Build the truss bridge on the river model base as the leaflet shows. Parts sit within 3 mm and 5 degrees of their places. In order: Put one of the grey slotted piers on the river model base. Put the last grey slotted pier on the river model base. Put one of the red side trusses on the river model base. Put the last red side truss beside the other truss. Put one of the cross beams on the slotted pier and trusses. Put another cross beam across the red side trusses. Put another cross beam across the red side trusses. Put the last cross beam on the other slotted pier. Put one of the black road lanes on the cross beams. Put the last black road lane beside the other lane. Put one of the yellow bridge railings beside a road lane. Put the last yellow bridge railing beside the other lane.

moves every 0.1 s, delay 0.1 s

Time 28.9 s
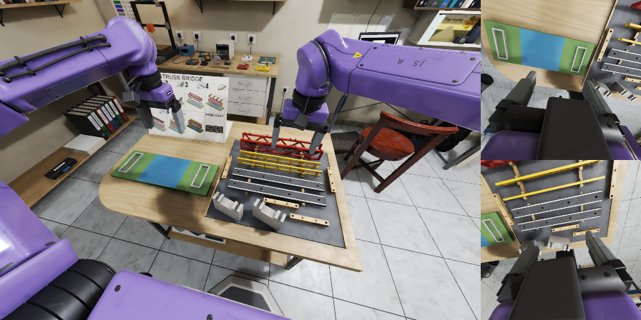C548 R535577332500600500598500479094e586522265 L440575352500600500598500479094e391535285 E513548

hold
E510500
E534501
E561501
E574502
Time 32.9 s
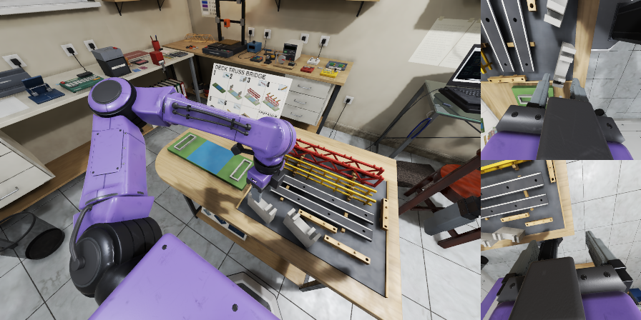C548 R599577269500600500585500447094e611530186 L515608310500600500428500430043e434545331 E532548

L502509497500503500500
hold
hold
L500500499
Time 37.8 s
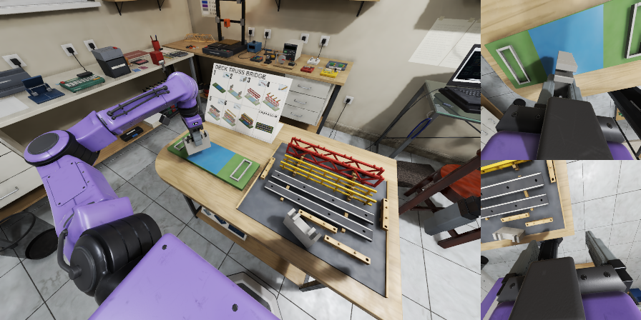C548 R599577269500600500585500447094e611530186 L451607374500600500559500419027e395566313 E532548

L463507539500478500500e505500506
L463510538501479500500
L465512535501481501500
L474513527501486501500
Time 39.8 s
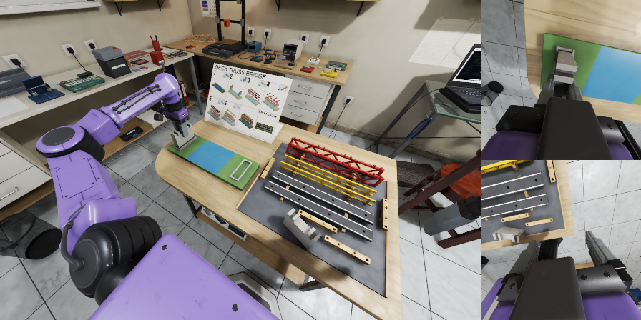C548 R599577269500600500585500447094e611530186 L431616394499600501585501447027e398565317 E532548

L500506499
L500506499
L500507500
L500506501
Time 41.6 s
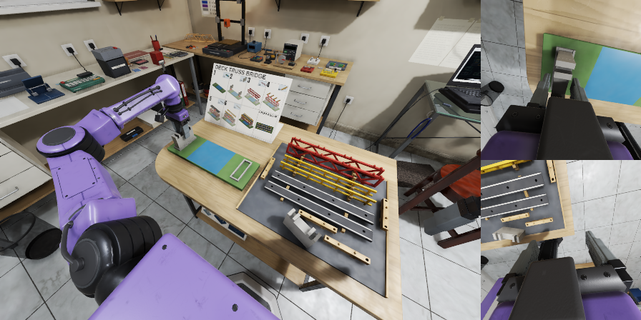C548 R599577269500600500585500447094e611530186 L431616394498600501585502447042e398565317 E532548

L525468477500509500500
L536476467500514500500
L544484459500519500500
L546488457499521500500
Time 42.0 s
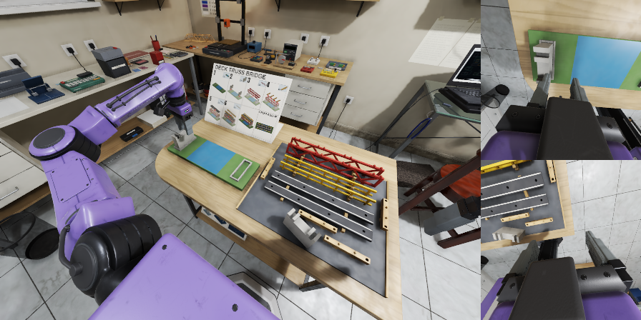C548 R599577269500600500585500447094e611530186 L441605386499600502577502437042e397564315 E532548

L546491457499522500500
L545492458499522500500
L545494459499522500500
L544495459499522499500
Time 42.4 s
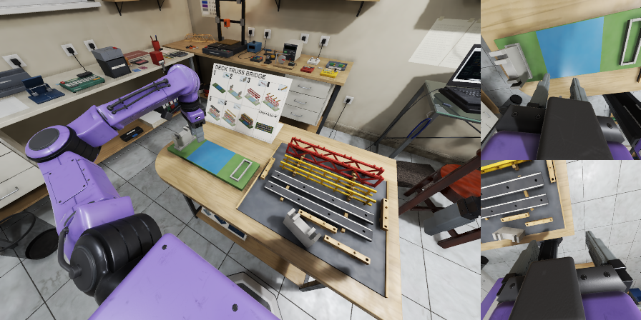C548 R599577269500600500585500447094e611530186 L459601369499600503555503416042e397563315 E532548

L543496460499522499500
L542496461499522499500e512491509
L541497462499523500500
L541498462498523500500
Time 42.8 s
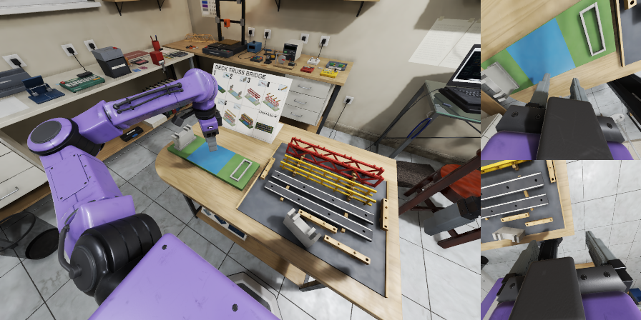C548 R599577269500600500585500447094e611530186 L475600355499600502530502405042e400559318 E532548

L540498463499523500500
L540499462499522499500
L540499462499522499500
L540500463499522499500
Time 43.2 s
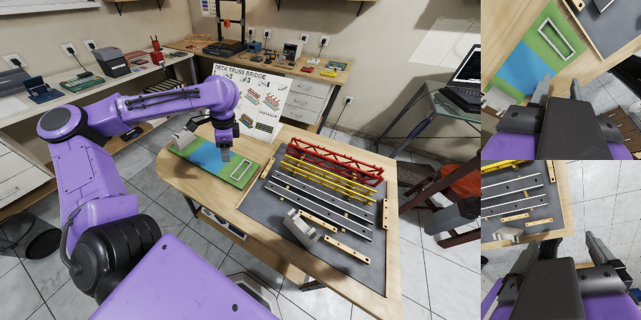C548 R599577269500600500585500447094e611530186 L489599342500600502502502400042e408552322 E532548

L540500463499523500500e531485514
L541501462499523500500e534487514
L541502462499522500500
L542502461499522499500
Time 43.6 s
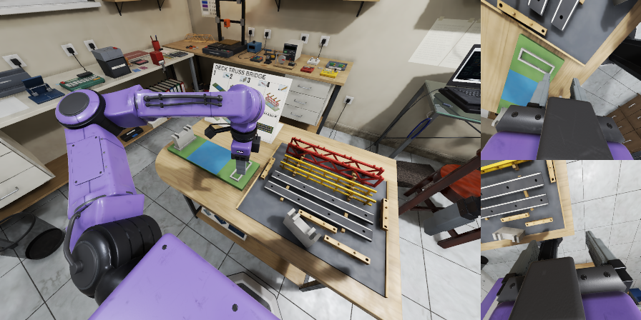C548 R599577269500600500585500447094e611530186 L503599329499600501475501403042e420546326 E532548

L542503461499522499500
L543504460499523499500e547491510
L544505459499523499500e551494509
L546507457499522499500e555496506
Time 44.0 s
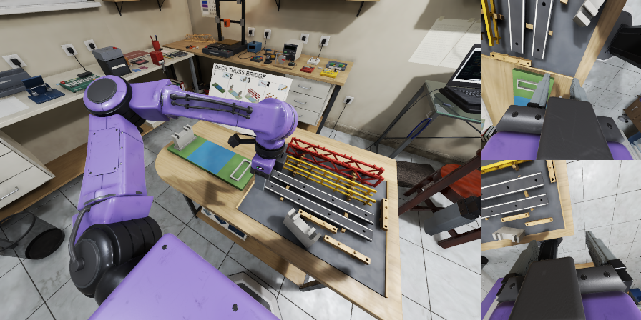C548 R599577269500600500585500447094e611530186 L519600315500600501449501414042e437542330 E532548

L547509456499521499500e558497502
L547512456499521499500e559501499
L543514459499519499500e556505497
L538517464499517499500e551508495
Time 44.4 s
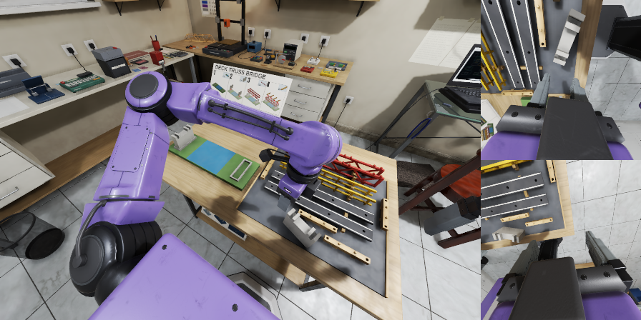C548 R599577269500600500585500447094e611530186 L535604300499600500429500430042e458541330 E532548

L528518474500512499500e539510496
L518517483500507499500
L510513491
L505508495499502499500
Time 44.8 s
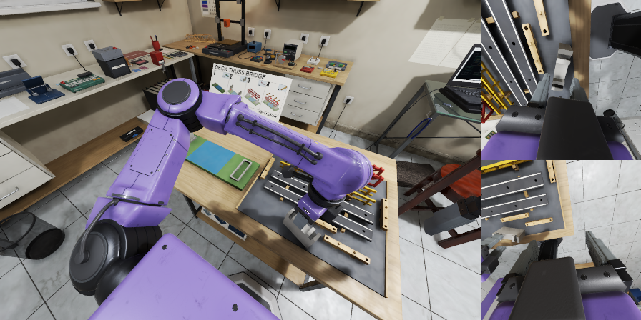C548 R599577269500600500585500447094e611530186 L543610292500600501421500438042e469544329 E532548

hold
hold
hold
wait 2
L500507500
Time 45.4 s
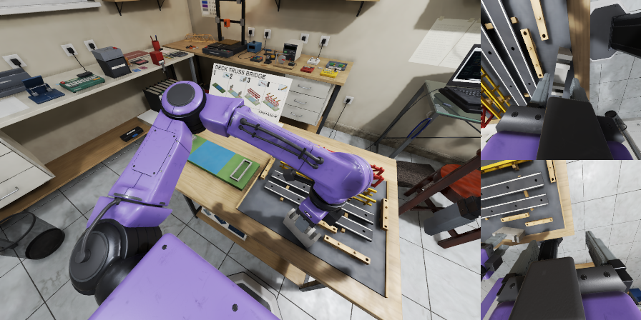C548 R599577269500600500585500447094e611530186 L544611292500600500421500439042e469545329 E532548

L500515500
L500524500
L500527500e505515504
L500525500e504515504
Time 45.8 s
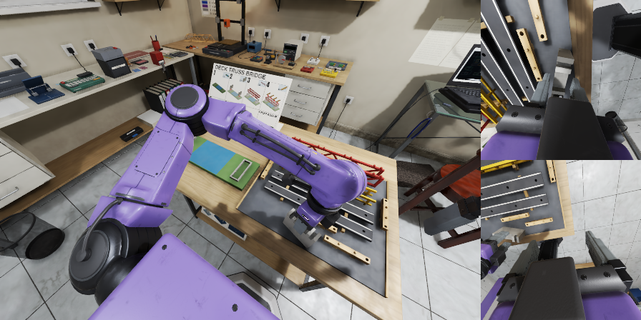C548 R599577269500600500585500447094e611530186 L544617292500600500421500439042e470547330 E532548

L500519500e503512503
L500511500
hold
hold
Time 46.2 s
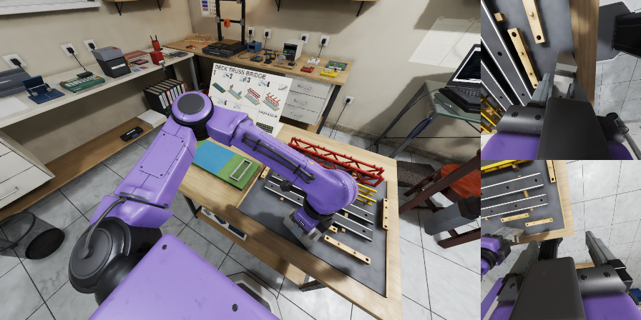C548 R599577269500600500585500447094e611530186 L544623292500600500421500439042e471551331 E532548

hold
L500500500500500500460
L500500500500500500460
L500500500500500500469
hold
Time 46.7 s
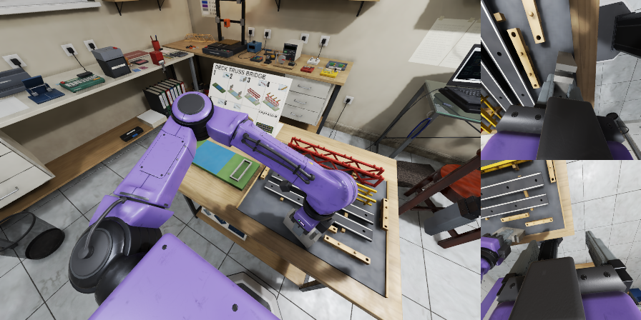C548 R599577269500600500585500447094e611530186 L544623292500600500421500439027e471552331 E532548

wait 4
L497493503
L494487508500502500500
L486482518500507500500
L480482527500513500500e468501509
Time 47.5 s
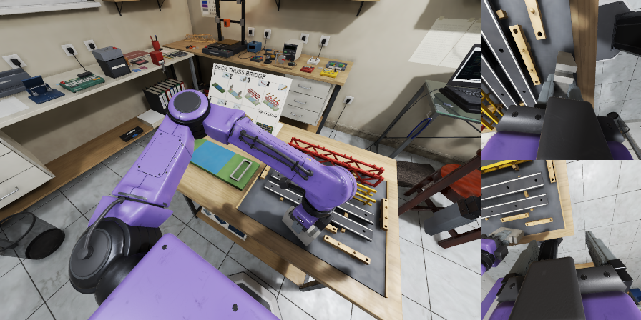C548 R599577269500600500585500447094e611530186 L542619295500600500419500442027e467550332 E532548

L475484533500518500500e462506510
L473487536500520501500e462509509
L473489536501521501500e462510507
L474491535501522501500
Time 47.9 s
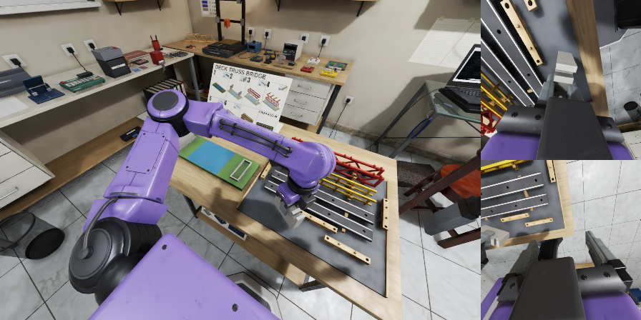C548 R599577269500600500585500447094e611530186 L534615305501600499409500459027e457552334 E532548

L475493533501522500500
L475495532500522500500
L475496532500521500500
L476496533500521501500e471513500
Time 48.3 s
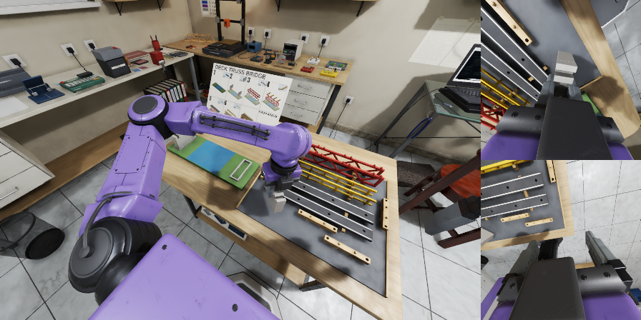C548 R599577269500600500585500447094e611530186 L523612319501600500401501489027e441557335 E532548

L476497532501521501500e473514499
L476498532501521501500
L476499533501521500500
L475499534500521500500
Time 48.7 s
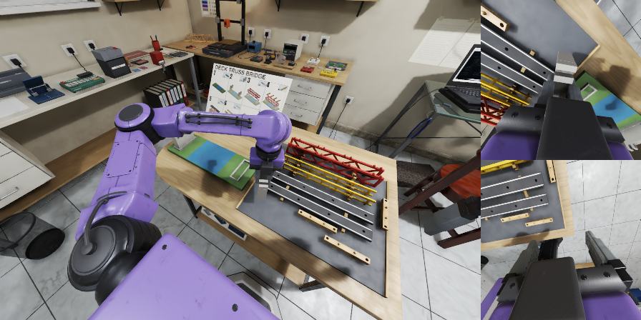C548 R599577269500600500585500447094e611530186 L515611330500600500401500516027e431562335 E532548

L474500535500521500500
L473501536500521500500
L473503536501520500500e477512493
L474504535501519500500e482513494
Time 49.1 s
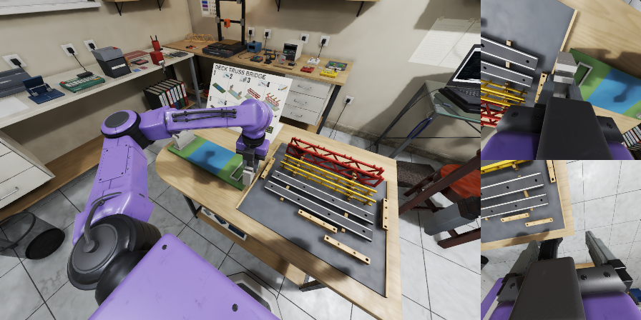C548 R599577269500600500585500447094e611530186 L505612343501600500409501541027e422565332 E532548

L479507527500514500500
L486508518500508500500
L493507509
L497504504
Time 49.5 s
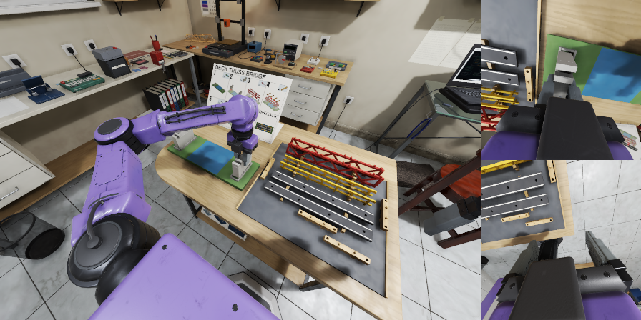C548 R599577269500600500585500447094e611530186 L499615351501600500415501553027e418569331 E532548

L499501502
hold
L500500500500501500500
hold
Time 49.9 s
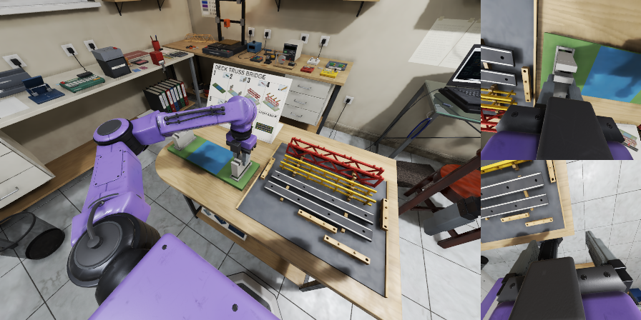C548 R599577269500600500585500447094e611530186 L499615352501600500415500553027e418569331 E532548

hold
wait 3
L500501500
L500502500
L499504499
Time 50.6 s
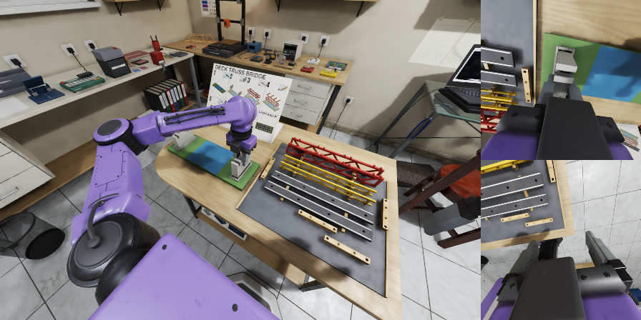C548 R599577269500600500585500447094e611530186 L499615352501600500415500553027e418569331 E532548

L499504499
L500505499
L500506500500500501500
L500506500
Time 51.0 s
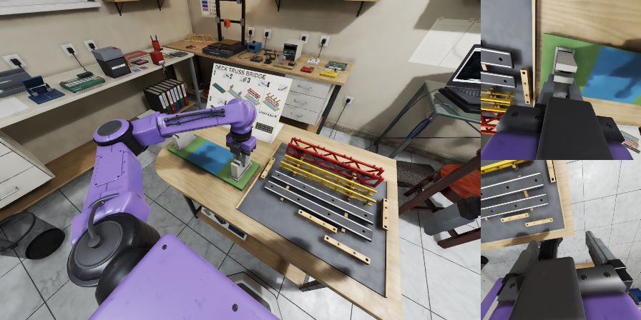C548 R599577269500600500585500447094e611530186 L499617351501600500415500553027e418570331 E532548

L500506500
L500506500
hold
L500502500
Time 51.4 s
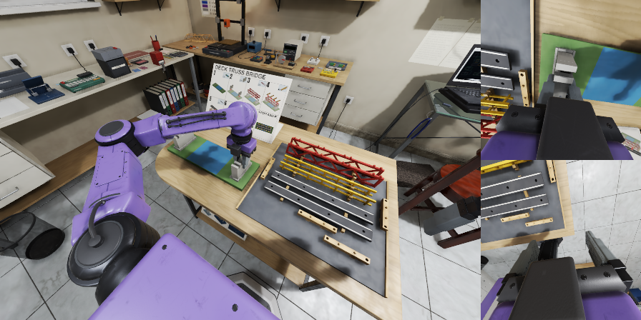C548 R599577269500600500585500447094e611530186 L499619352500600500415500553027e418570331 E532548

hold
hold
L500500500500500499515
hold
L500499500
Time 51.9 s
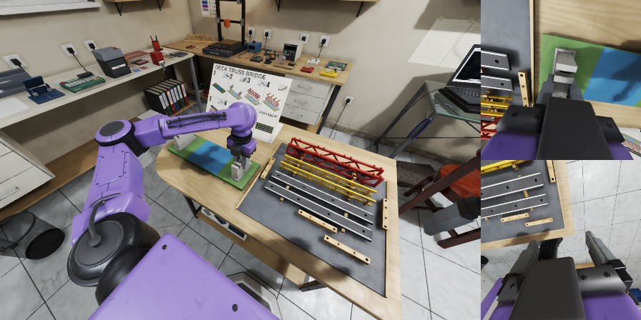C548 R599577269500600500585500447094e611530186 L499620352500600500415500553042e417570331 E532548

hold
hold
hold
hold
L500492500
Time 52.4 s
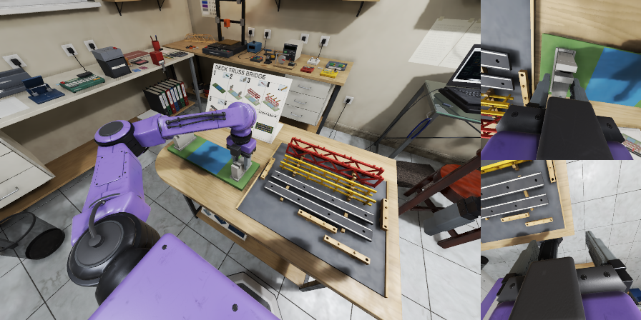C548 R599577269500600500585500447094e611530186 L499619352500600500415500553042e417570331 E532548

L500484500
L500473500
L500469500
L500469500
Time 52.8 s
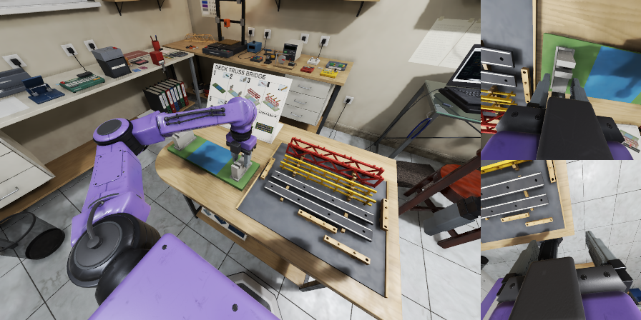C548 R599577269500600500585500447094e611530186 L499613352501600500415501553042e418567331 E532548

L500474500e504493501
L500484500
L500493500
hold
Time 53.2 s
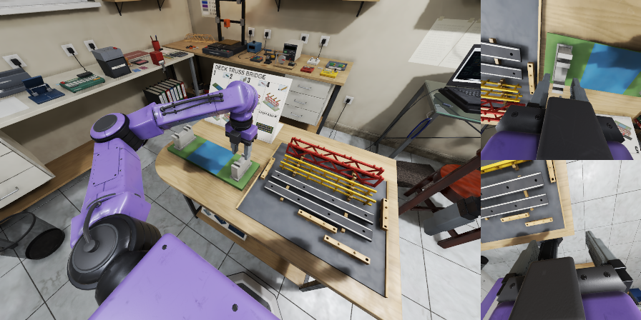C548 R599577269500600500585500447094e611530186 L499605352501600500415501553042e419565331 E532548

hold
B500500499
B500500492
B500500478
R501500499 B500500462
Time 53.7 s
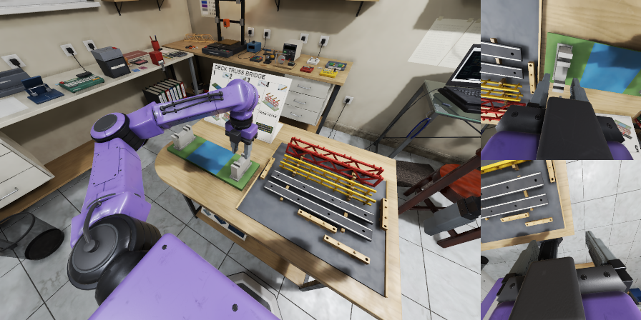C548 R599577269500600500585500447094e611530185 L499604352501600500415501553042e420565331 E532548

L502499499 B500500449
R502500498 B500500438
B500500431
L501500499 B500500428
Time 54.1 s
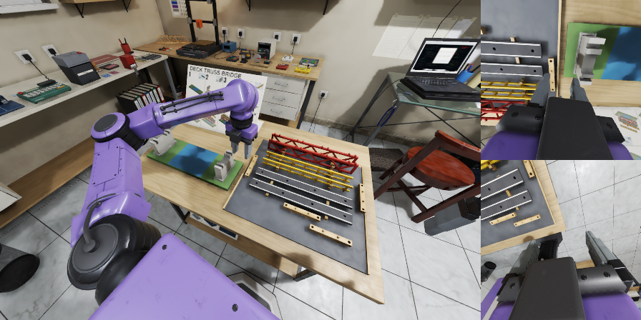C548 R599577269500600500585500447094e610530183 L499604352500600500415501553042e422565333 E532548

B500500429
B500500433
B500500440
L499500500 B500500451
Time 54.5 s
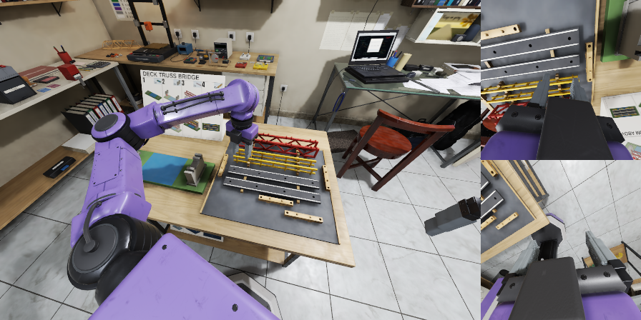C548 R599577269500600500585500447094e610530183 L499604351500600500415500553042e421565333 E532548

B500500465
L498500501 B500500480
R498500501 L498500501
L498500501
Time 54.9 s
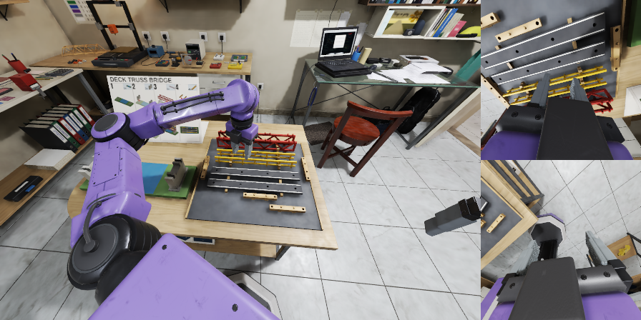C548 R599577269500600500585500447094e611530186 L499604352500600500415500553042e419565331 E532548

R499500501
hold
hold
hold
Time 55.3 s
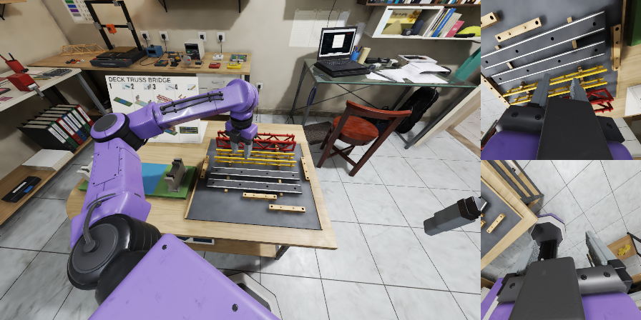C548 R599577269500600500585500447094e611530186 L499604352500600500415500553042e419565331 E532548

hold
E502500
E517500
E545499
E576498
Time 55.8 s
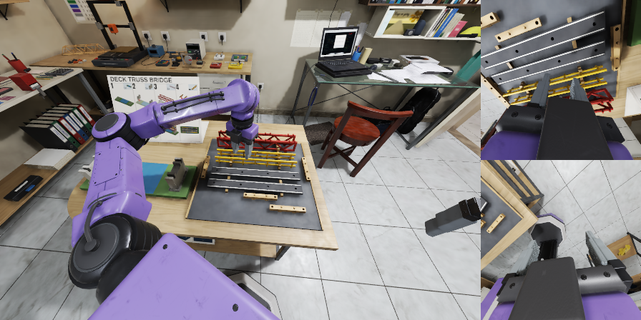C548 R600577265500600500583500444094e610530182 L503604352500600500417500556042e422565334 E534548

E597497
E597497
E576497
hold
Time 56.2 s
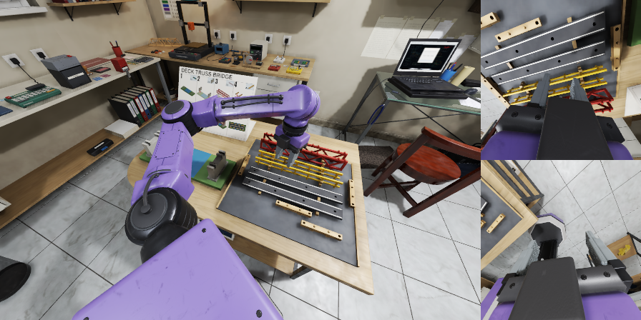C548 R607577230500600500560500420094e588531148 L543605343500600500440500580042e461565353 E553547

hold
hold
hold
hold
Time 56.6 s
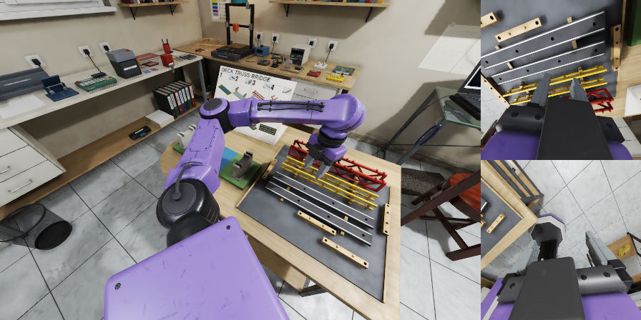C547 R606577213500600500547500412094e575531135 L560605335500600500453500588042e481565357 E562547

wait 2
L507497505500492500480
L514494510500483500500
L520493513500473500500
L521495514500465500500
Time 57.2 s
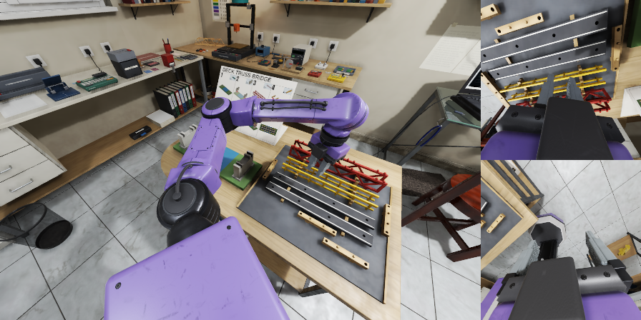C547 R606577213500600500547500412094e575531135 L564603337500600500442500582022e484563356 E562547

L521497514500461500500
L520499514500460500500e515493496
L519500513501459500500e514496496
L518500512501459500500
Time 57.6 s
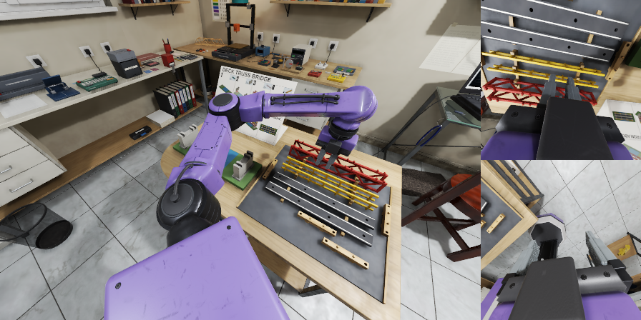C547 R605577213500600500547500412094e575531135 L571603342500600499411500546022e490561355 E562547

L518501512501459500500
L518501512500460499500
L518503513500460499500
L518503512500460500500e515493493
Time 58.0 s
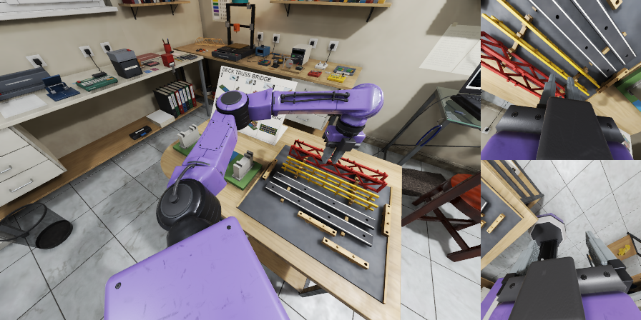C547 R605577213500600500547500412094e575531135 L578603346500600500400500496022e495557353 E562547

L518504512500459500500e517495493
L519504513501459500500e517495492
L520505514501459500500e518496491
L520507514500461500500e520496490
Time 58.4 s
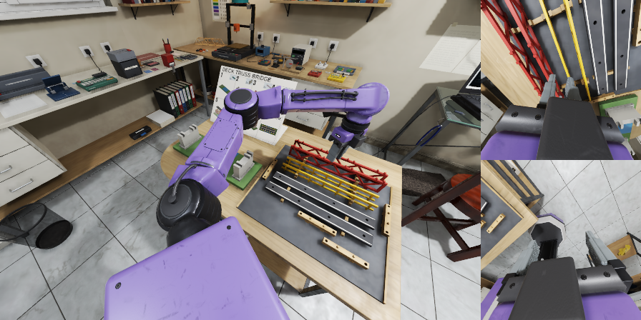C547 R605577213500600500547500412094e575531135 L584604351500600500416500447022e502555350 E562547

L517510511500469499500e517501493
L514511509500479499500
L508510505500488499500
L504506504500494500500
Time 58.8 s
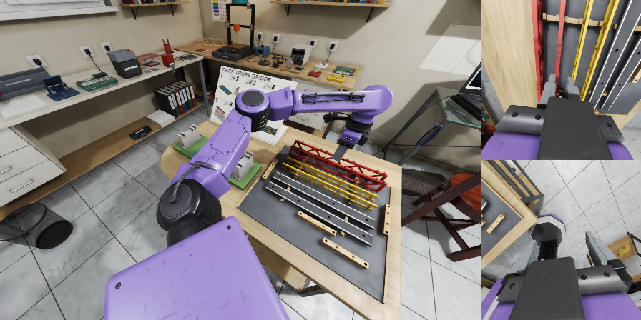C547 R605577213500600500547500412094e575531135 L590608355500600500440500420022e507556347 E562547

L502503501
L501501500501499500500
hold
hold
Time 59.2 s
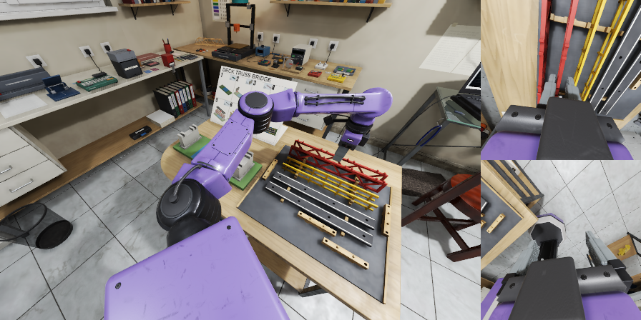C547 R605577213500600500547500412094e575531135 L591609356500600500443500418022e508556347 E562547

hold
L500506500
L500512500
L500520500
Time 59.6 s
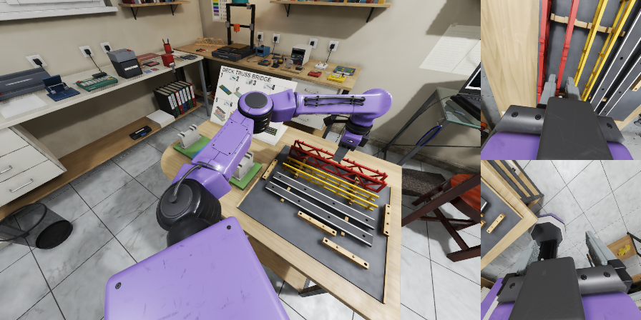C547 R605577213500600500547500412094e575531135 L591611356500600500443500417022e508557347 E562547

L501523500
L500522500
L500517500
L500509500
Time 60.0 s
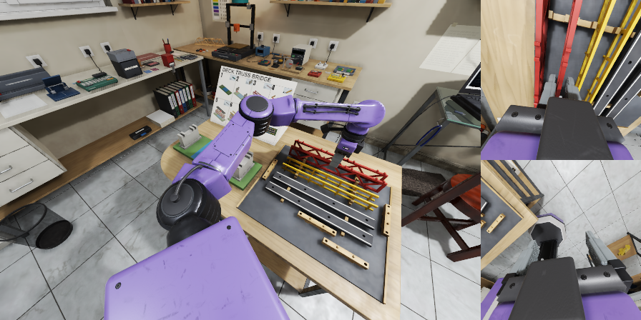C547 R605577213500600500547500412094e575531135 L591618356500600500443500418022e508559347 E562547

hold
hold
hold
L500500500500500500478
hold
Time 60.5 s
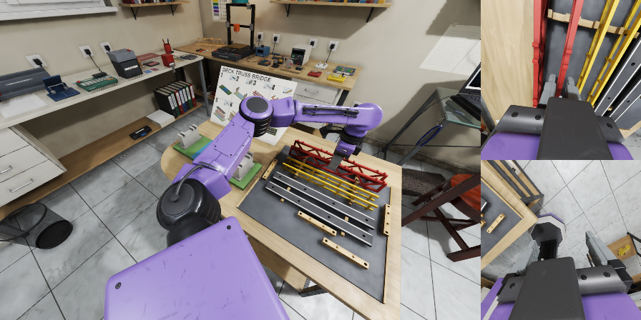C547 R605577213500600500547500412094e575531135 L591620356500600500443500418020e508560348 E562547

hold
hold
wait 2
L500491500
L498481501
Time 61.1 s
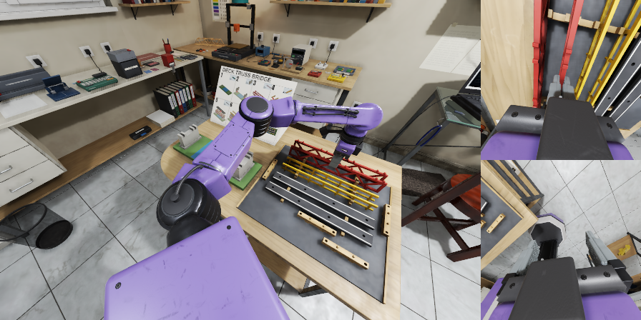C547 R605577213500600500547500412094e575531135 L591620356500600500443500418007e508560348 E562547

L487472504e486491505
L474469507e473490510
L459469512e460491515
L450469516499499500500
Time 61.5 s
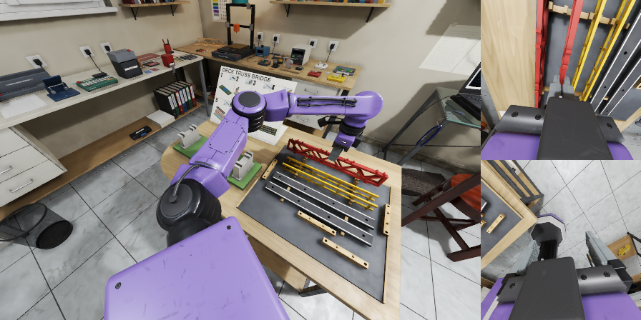C547 R605577213500600500547500412094e574531135 L584609358501600501444501417007e499556351 E562547

L445470517
L443472517
L442474517
L441475517
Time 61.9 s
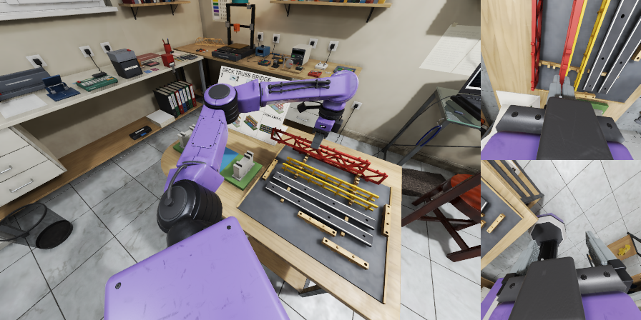C547 R605578213500600500547500412094e575531135 L564598364501600500444501417007e480554355 E562547

L440478518
L439482518
L438489517
L437496517
